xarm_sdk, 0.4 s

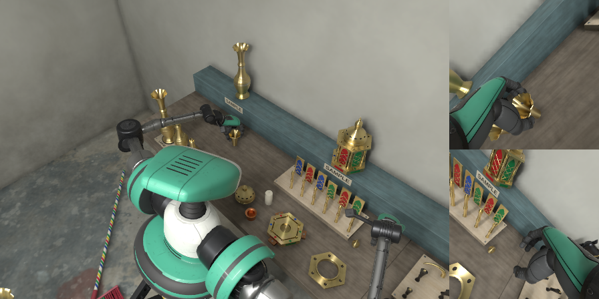R 500 -367 172, 0 0 -100, 98 20 0, 39, tips 15 20 125, 24 74 126, 6 74 125, -10 40 66, -21 39 60. L 561 381 54, 6 -2 -100, -98 21 -6, 33, tips 15 -20 124, 24 -70 125, 7 -67 125, -10 -40 59, -21 -40 54. Base. Camera -189 -515 1208, 42 55 -73, 75 -66 -7
right.set_servo_cartesian([499.5, -366.7, 172.4, 179.8, -0.1, 101.3])
right.set_gripper_position(345)
right.move_thumb(15.2, 19.7, 124.6)
right.move_index(23.6, 73.8, 125.6)
right.move_middle(6.4, 73.5, 125.2)
right.move_ring(-10.1, 40.4, 66.4)
right.move_little(-21.1, 38.8, 60.0)
left.set_servo_cartesian([561.4, 381.2, 53.6, -176.4, -0.1, -102.1])
left.set_gripper_position(293)
left.move_thumb(15.2, -20.2, 123.7)
left.move_index(24.2, -69.9, 125.4)
left.move_middle(6.7, -66.6, 124.9)
left.move_ring(-9.8, -39.9, 59.4)
left.move_little(-21.3, -39.8, 53.8)
base.move(0.0, 0.0, 0.0)

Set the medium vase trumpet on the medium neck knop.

right.set_servo_cartesian([499.4, -366.8, 172.3, 179.8, -0.1, 101.3])
right.set_gripper_position(344)
right.move_thumb(15.4, 19.2, 124.6)
right.move_middle(6.3, 73.3, 125.2)
right.move_ring(-10.3, 40.8, 65.4)
right.move_little(-20.8, 38.7, 60.1)
left.set_servo_cartesian([561.7, 381.3, 62.7, -176.4, -0.1, -102.2])
left.set_gripper_position(159)
left.move_thumb(16.2, -28.8, 122.7)
left.move_index(23.3, -62.9, 123.4)
left.move_middle(6.5, -62.5, 123.2)
left.move_ring(-9.8, -41.2, 56.7)
left.move_little(-21.3, -40.8, 51.8)
